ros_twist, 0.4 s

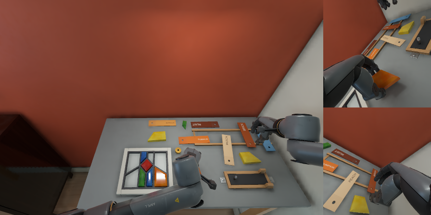R 520 -381 153, 0 0 -100, 98 -18 0, 37, tips 17 20 123, 26 73 124, 6 73 124, -13 40 67. L 419 -111 48, 1 0 -100, -94 35 -1, 48, tips 17 -13 123, 26 -78 124, 6 -78 124, -13 -40 60. Base. Camera 132 3 683, 71 4 -70, 5 -100 0

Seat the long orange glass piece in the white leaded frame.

right_twist: {linear: {x: 0.000, y: 0.000, z: 0.000}, angular: {x: 0.00, y: 0.00, z: 0.00}}
right_gripper: {position: 0.037}
right_thumb: {thumb_x: 0.000, thumb_y: 0.000, thumb_z: 0.000}
right_index: {index_x: 0.000, index_y: 0.000, index_z: 0.000}
right_middle: {middle_x: 0.000, middle_y: 0.000, middle_z: 0.000}
right_ring: {ring_x: 0.000, ring_y: 0.000, ring_z: 0.000}
left_twist: {linear: {x: 0.026, y: 0.205, z: 0.071}, angular: {x: -0.05, y: -0.07, z: -0.90}}
left_gripper: {position: 0.033}
left_thumb: {thumb_x: 0.000, thumb_y: 0.000, thumb_z: 0.000}
left_index: {index_x: 0.000, index_y: 0.000, index_z: 0.000}
left_middle: {middle_x: 0.000, middle_y: 0.000, middle_z: 0.000}
left_ring: {ring_x: 0.000, ring_y: -0.001, ring_z: -0.002}
cmd_vel: {linear: {x: 0.000, y: 0.000}, angular: {z: 0.000}}
